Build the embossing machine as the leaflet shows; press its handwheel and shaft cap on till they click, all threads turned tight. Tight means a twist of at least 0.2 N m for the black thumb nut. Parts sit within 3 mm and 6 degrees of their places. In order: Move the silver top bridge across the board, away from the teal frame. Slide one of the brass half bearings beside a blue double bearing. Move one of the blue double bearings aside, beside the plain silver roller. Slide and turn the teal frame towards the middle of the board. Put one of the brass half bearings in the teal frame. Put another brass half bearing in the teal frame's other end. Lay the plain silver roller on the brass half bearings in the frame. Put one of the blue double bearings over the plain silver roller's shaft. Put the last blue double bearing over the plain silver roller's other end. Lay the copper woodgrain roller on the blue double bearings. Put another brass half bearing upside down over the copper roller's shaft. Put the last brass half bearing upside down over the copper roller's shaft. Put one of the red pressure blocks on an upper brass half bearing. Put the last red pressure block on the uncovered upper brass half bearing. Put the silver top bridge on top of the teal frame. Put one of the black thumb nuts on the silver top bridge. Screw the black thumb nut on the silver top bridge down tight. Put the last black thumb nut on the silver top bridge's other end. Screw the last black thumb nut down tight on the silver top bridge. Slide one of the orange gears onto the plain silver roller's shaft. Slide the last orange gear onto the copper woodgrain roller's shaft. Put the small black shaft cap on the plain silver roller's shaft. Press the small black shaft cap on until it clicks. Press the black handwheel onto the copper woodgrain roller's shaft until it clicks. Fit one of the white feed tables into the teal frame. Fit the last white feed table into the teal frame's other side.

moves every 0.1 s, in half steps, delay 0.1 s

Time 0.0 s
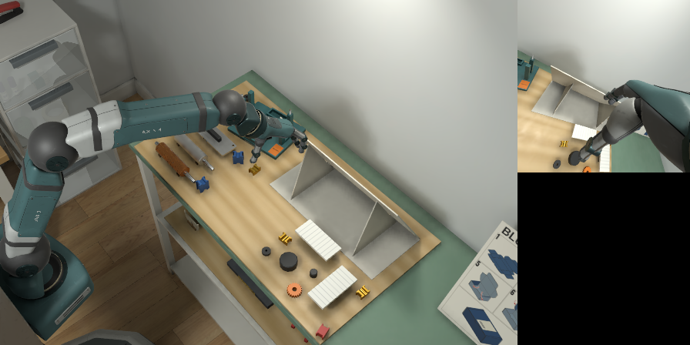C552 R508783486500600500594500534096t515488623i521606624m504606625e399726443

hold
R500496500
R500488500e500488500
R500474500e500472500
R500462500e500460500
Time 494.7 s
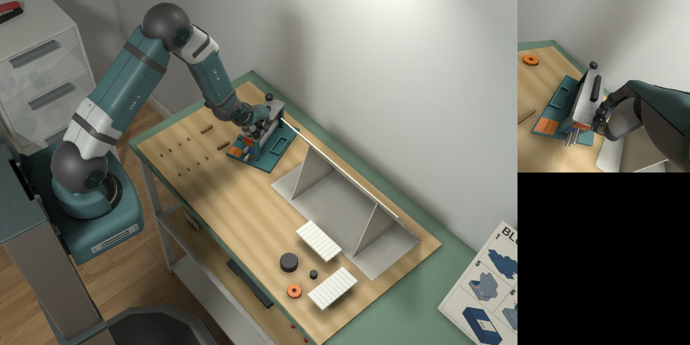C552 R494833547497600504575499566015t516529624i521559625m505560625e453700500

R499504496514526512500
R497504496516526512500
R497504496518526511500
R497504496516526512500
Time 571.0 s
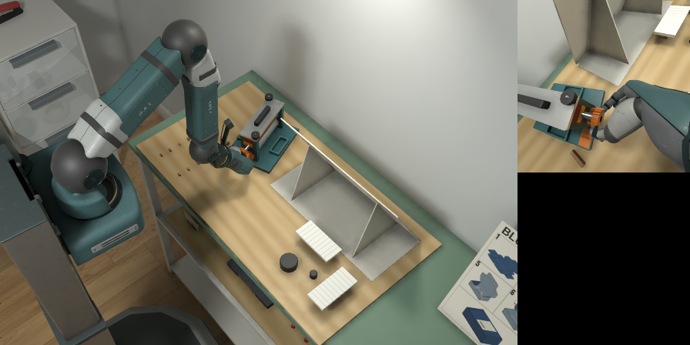C552 R484847538499558581571557460020t514522624i515570625m507544566e460714505

R500500502
R500502502
R502502502500500500500
R503498504
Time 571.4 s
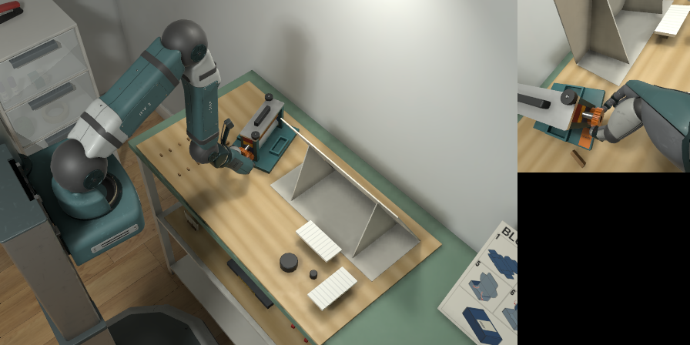C552 R484847539499558581571557460020t514522624i515569625m507544566e460714505

R503498508
R505500507
R503500506
hold
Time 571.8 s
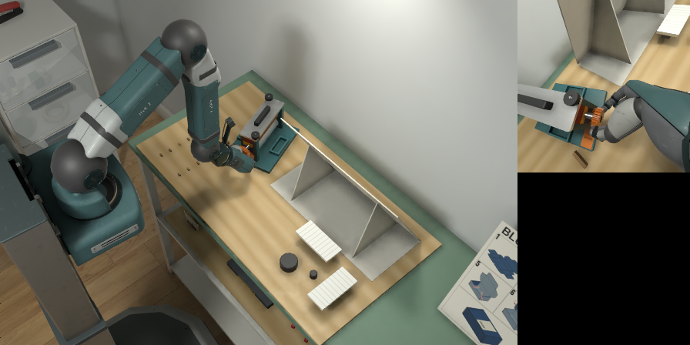C552 R485847540499558581571557460020t514522624i515569625m507544566e460714505

R500500500
hold
hold
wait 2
R503500504
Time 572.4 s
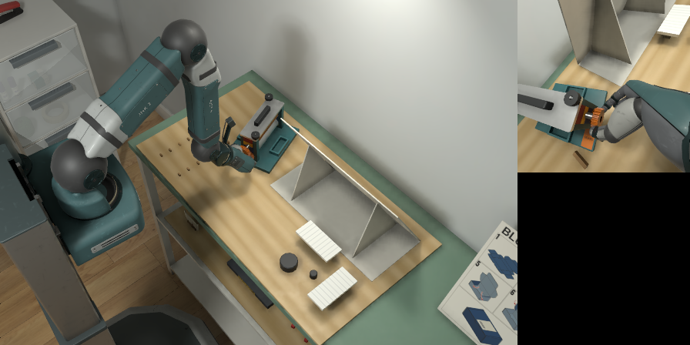C552 R485847540499558581571557460020t514522624i515570625m507544566e460714505

R506500509498500502500
R509500515
R509500517498498502500
R509500515
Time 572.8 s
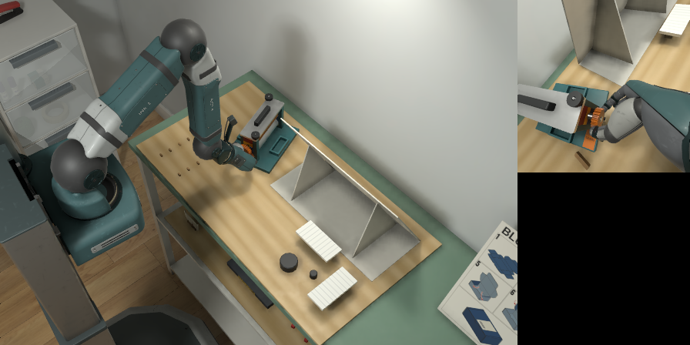C552 R486847542498559581571558459020t514522624i515569625m507544566e459714505

R506500511
R503500508
hold
hold
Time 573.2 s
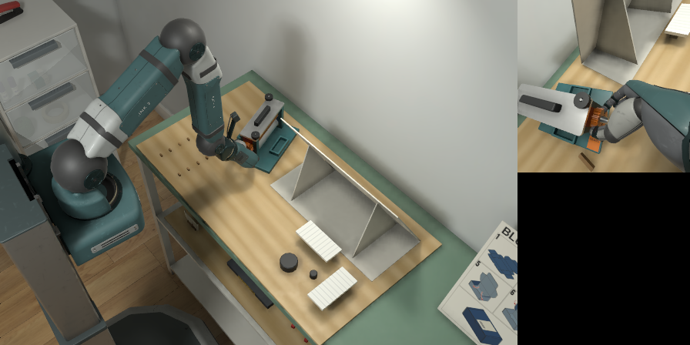C552 R487847544497559581571558460020t514522624i515569625m507544566e459714505

Rt500504499i500496499
Rt500501500i500499500
Rt500499500i500501500
Rt500497500i500503500
Rt500495500i500505500
Ri500506500m500499503
Rt501498500i501504500m500499505
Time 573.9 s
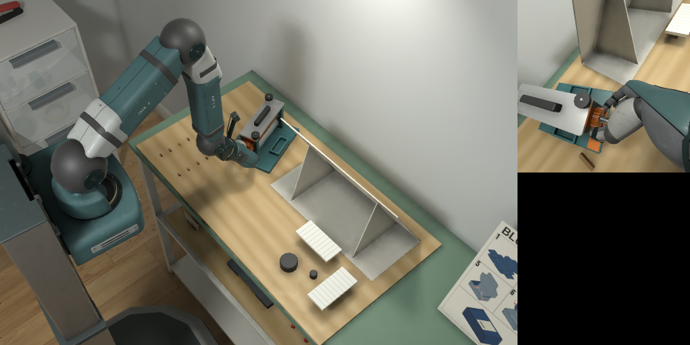C552 R487847544497559581571558460025t514519624i515573625m507544567e459714506

Rm500500506
hold
Rm499500503
hold
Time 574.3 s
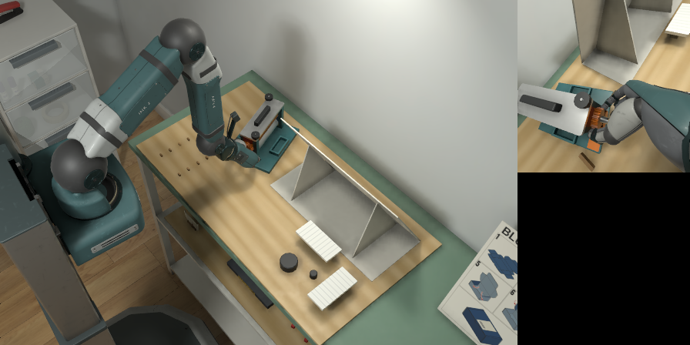C552 R487847544497559581571558460028t515517624i516577625m507544573e459714506

Rm500500501
hold
R500500498t500505500i499495500
R494500487
R488500474498502500500t500505500i500495500
R489498457498500498500i500497499
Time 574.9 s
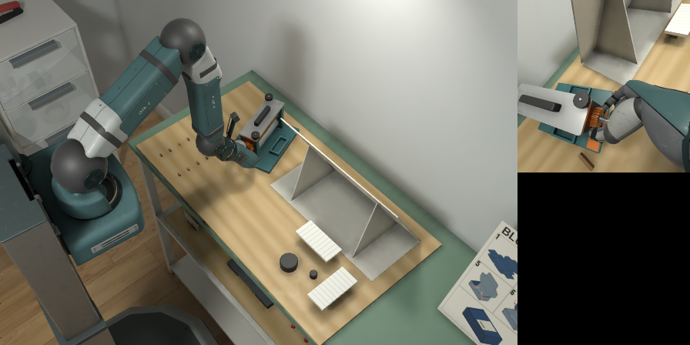C552 R487847543498559580571558460023t515520624i515573625m506544574e459714505

R495498444495498495500t501507499i501493499m500500497
R511498431490496489500t500501500i500498500m499500500
R525498421486492486500t500504499i500495499m500500499
R540498414479488483500t500498500i500502500m500500502
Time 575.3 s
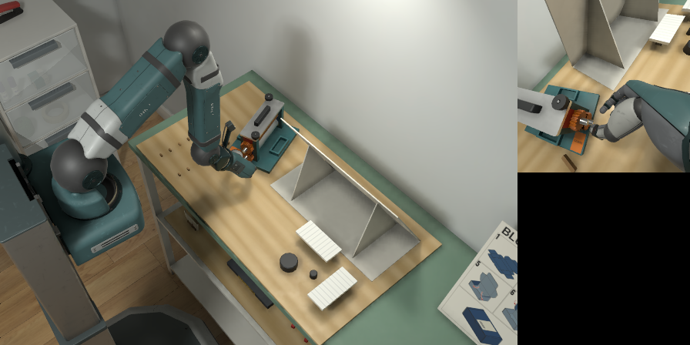C552 R486847532499563578573553458015t516525624i516568625m506543573e462713501

R550496411477486482500m500500501
R555496406475486482500i500503501
R555498404473486484500
R557498405471484487500
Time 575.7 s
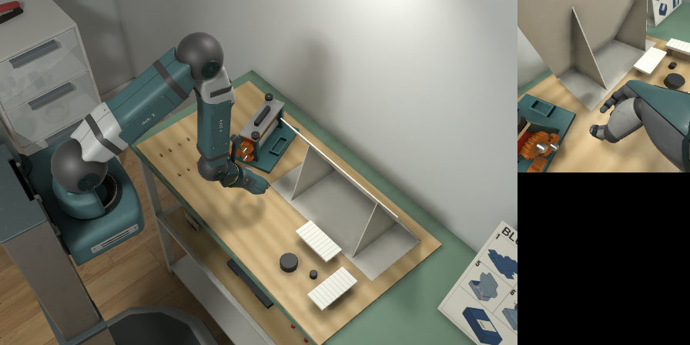C552 R495847513500574567583537458018t516524624i516570625m506543574e470711489

R558498407471484487500
R556496408471482487500
R555496406470482489500
R556498408470482491500
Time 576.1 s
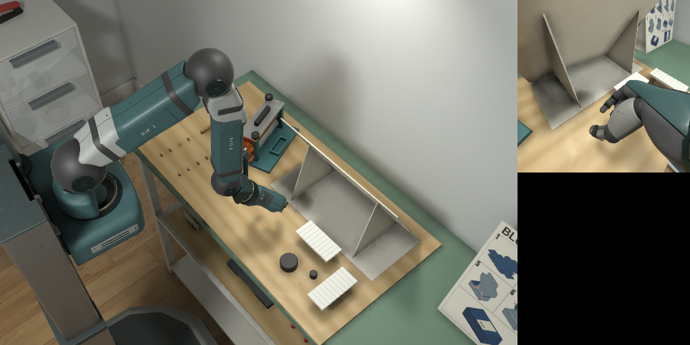C552 R506847494501586550591520463018t516524624i516570625m506543574e475709474

R552498410470482493500
R552498410470480493500
R552498410468480493500
R554498410469478495500
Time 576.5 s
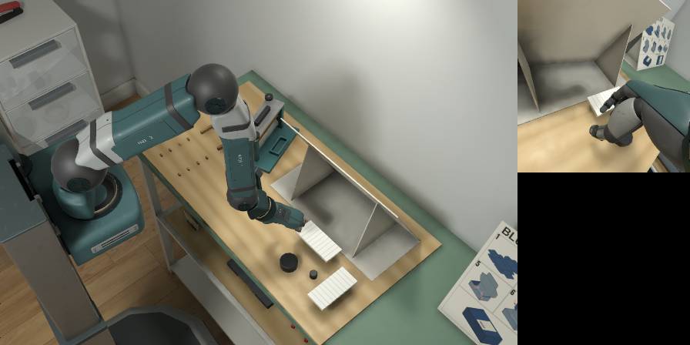C552 R517847474501595531596508473018t516524624i516570625m506543574e477708461

R552500412469478497500
R546508421471480499500
R539516433475482498500
R530524450482486499500
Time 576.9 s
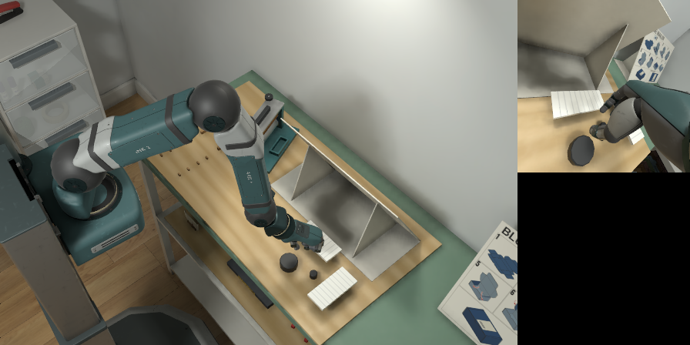C552 R528847456500600510599501487018t516524624i516570625m506543574e479709451

R519528466488492500500
R509520482494496499500
hold
hold
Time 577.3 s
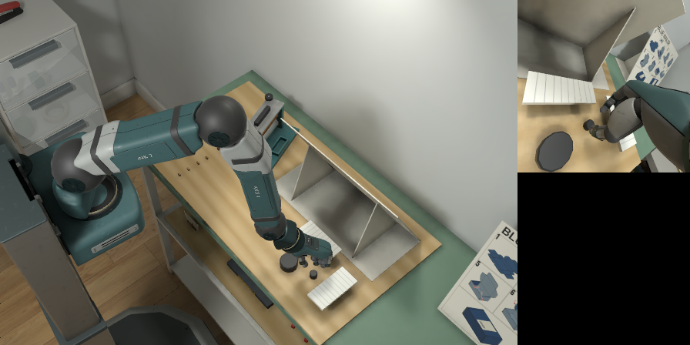C552 R532852448500600500600500495018t516524624i516570625m506543574e481714447

hold
hold
R500514500
R498528498
R498538498
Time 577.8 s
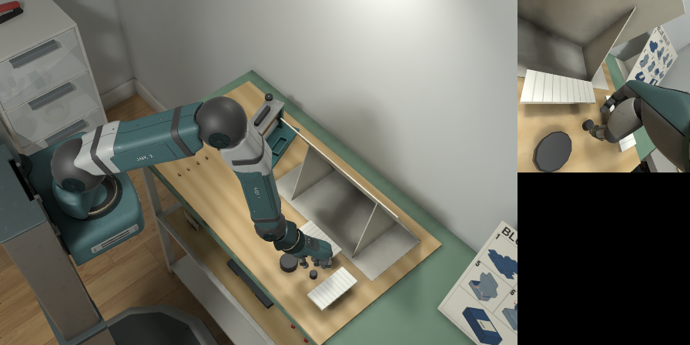C552 R532853448500600500600500495018t516524624i516570625m506543574e482715447

R500540500
R500534500
R500526500
R500514500
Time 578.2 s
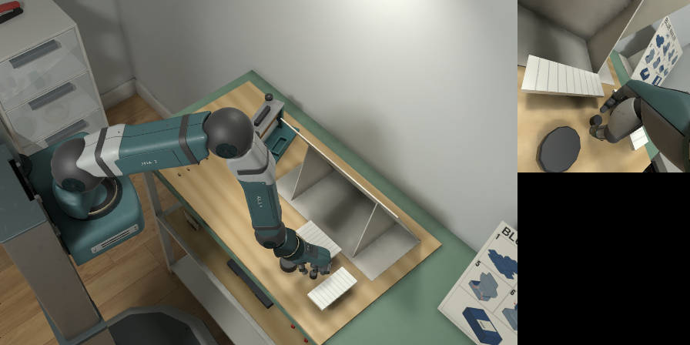C552 R532861448500600500600500495018t516524624i516570625m506543574e484722447

hold
hold
Rt500504500i500495500
hold
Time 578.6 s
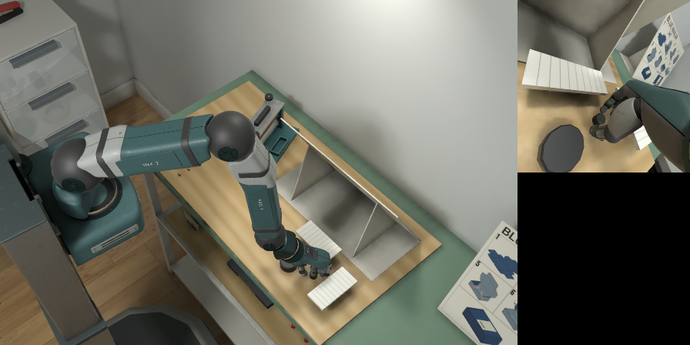C552 R532863448500600500600500495018t516524624i516570625m506543574e485724447

Rt500504500i500495500
Rt500504500i500495500
Ri500495500
Rt499503500i500495500
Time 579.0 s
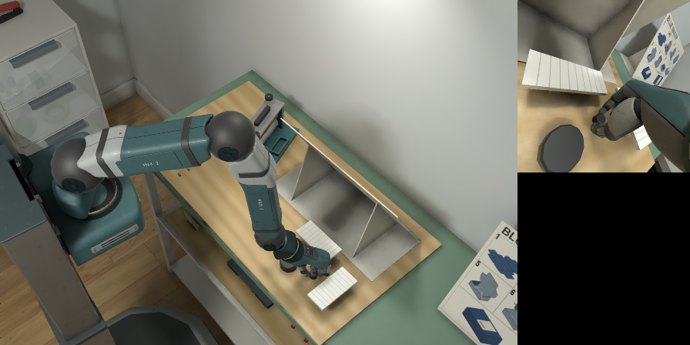C552 R532863448500600500600500495010t516529624i516564626m506543574e485724447

Rt499503500i500494500
Rt500502500i500496499
Rt501506498i501493497m500500498
Rt502510497i502490496m500500497
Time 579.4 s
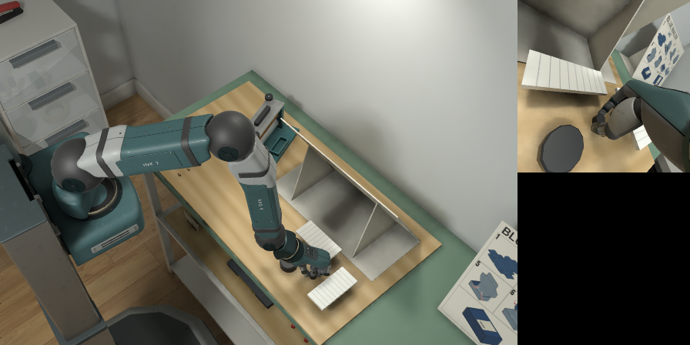C552 R532863448500600500600500495008t515529625i515560626m506543574e485724447

Ri501491497m500500497
Rt501511497i501491497m500500497
Rm500500497
Rm500500497
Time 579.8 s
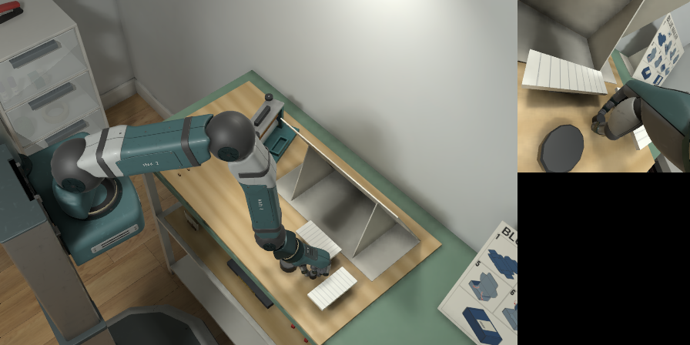C552 R532863448500600500600500495006t516530624i516560625m506544570e485724447

hold
R500498500m500500497
R500486500
R500472500
R500460500m500500497
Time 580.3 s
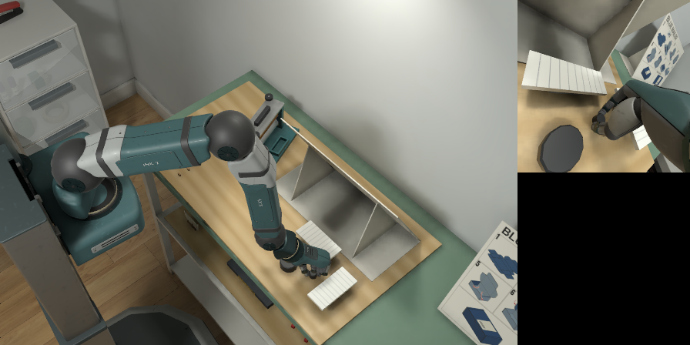C552 R532862448500600500600500495006t515530624i516560625m506544566e485723447

R500454502
R494454511500498500500
R486458523500496500500m500501498
R475470543500490500500
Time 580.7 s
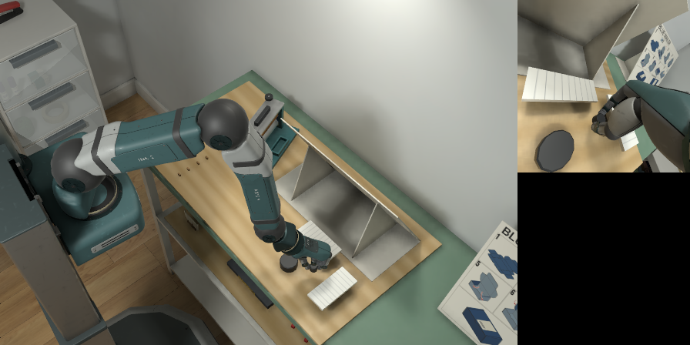C552 R532853449500600500600500495006t515531624i516560625m506544564e482715447

R463480561500486500500
R454492579500482502500
R448498592500478502500
R445500596500476500500
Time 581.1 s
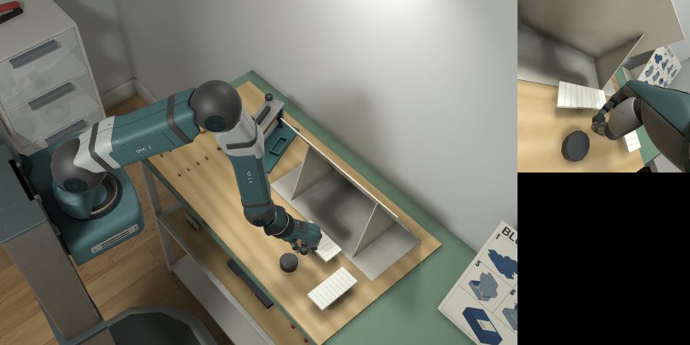C552 R525848460500600500600500504007t515531624i516560625m506545562e479709455

R445500596500476500500
R445500598500474500500
R445500598500474500500
R443502599500474500500
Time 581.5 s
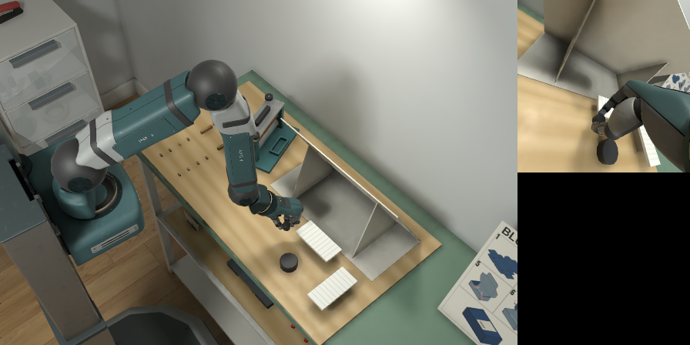C552 R514848480500600500597500522007t515531624i516560625m506545562e476708467

R443502599502474500500
R443508599500472502500
R443514597500472502500
R445522594500472500500
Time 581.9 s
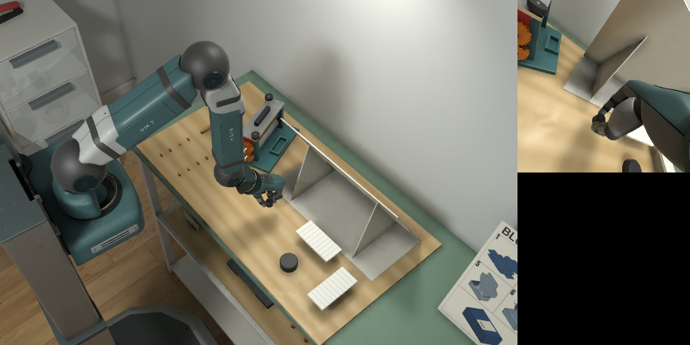C552 R502849500500600500591500541007t515531624i516560625m506545562e472708482

R446528592502474500500
R451532585502476500500
R456534574500480500500
R466536554500484500500
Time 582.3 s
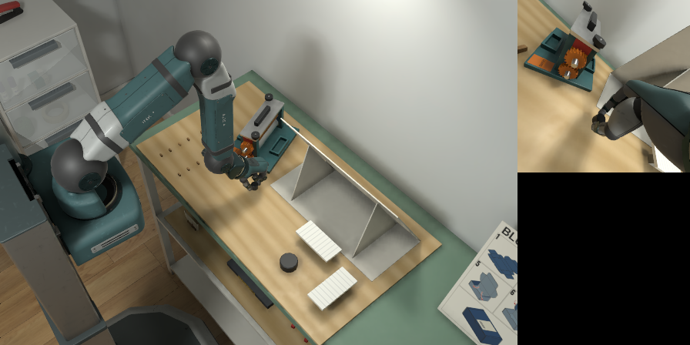C552 R492855518500600500582500558007t515531624i516560625m506545562e467714496

R476534538500490500500
R487528520
R493522509502498500500
R498512502
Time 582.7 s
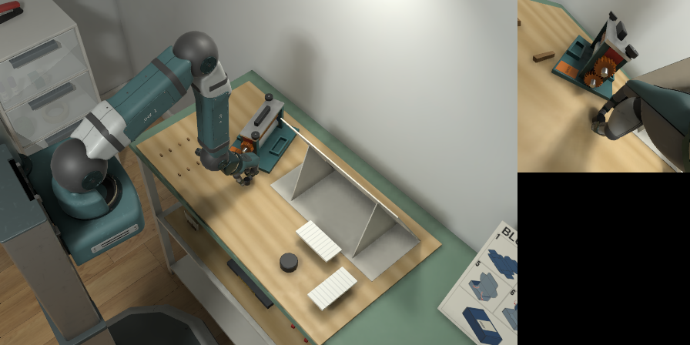C552 R487862526500600500576500565007t515531624i516560625m506545562e465721503

R500504500500500500500
hold
hold
Rt501508498i501493498
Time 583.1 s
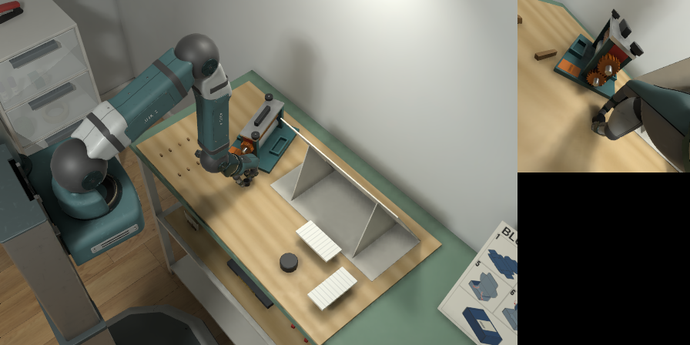C552 R487863527500600500576500565007t515531624i516560625m506545562e465722503

Rt500503499i500498499
Rt500499500i500501500
Rt500497500i500503500
Rt500495500i500504500
hold
Rt500499500i500504500m500500502
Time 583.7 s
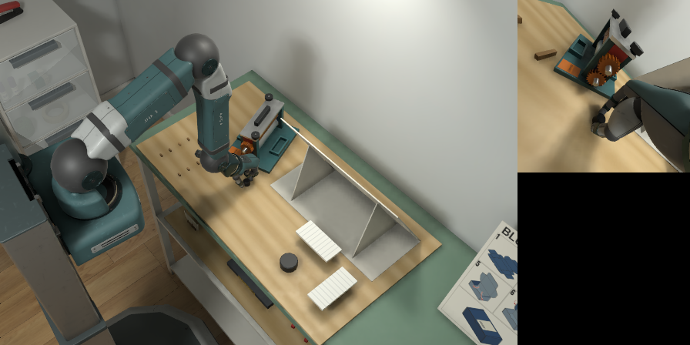C552 R487863527500600500576500565012t515527624i516563625m506545562e465722503

Rm500498507
R500498500t500498500i500505500m500498508
R500492500m500498505
R500484500498496498500m500499503
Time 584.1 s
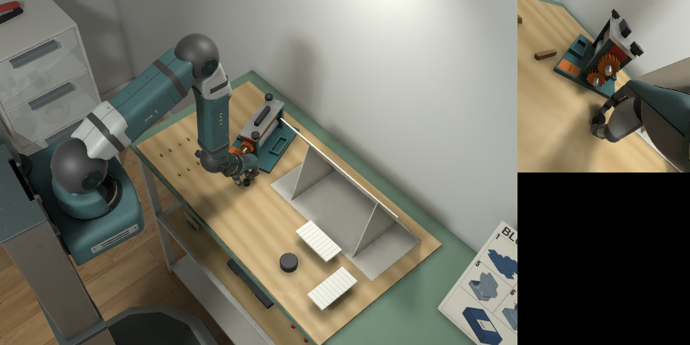C552 R487863527500600500576500565015t515526624i516568625m506543568e465722503

R498482500495492497500m500500502
R498484502495486493500m500501504
R498488502492480489500m500500502
R496494501488476488500m500501502
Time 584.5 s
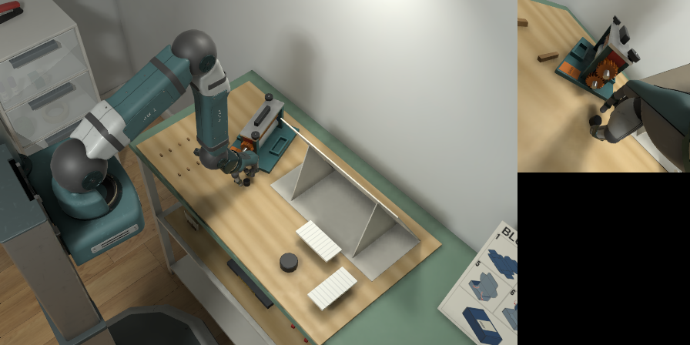C552 R487860527503600498572500569018t515524624i515571625m506542572e464719503

R496498501488474486500
R496500503487472484500
R496500501489472484500
R496500501489474484500
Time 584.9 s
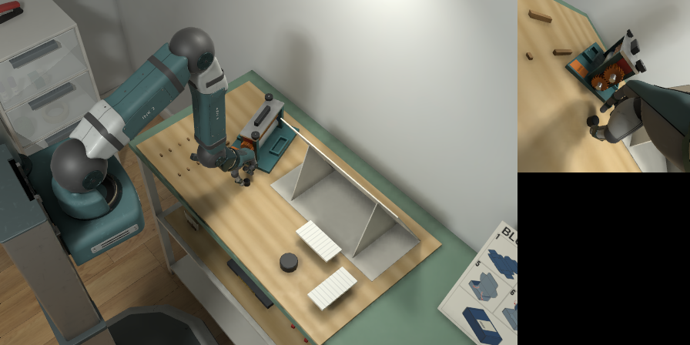C552 R487859527514599491558499581018t515524624i515571625m506543574e463718504

R496500501491474481500
R494502501491474481500
R494502499490474479500
R494502499492474479500
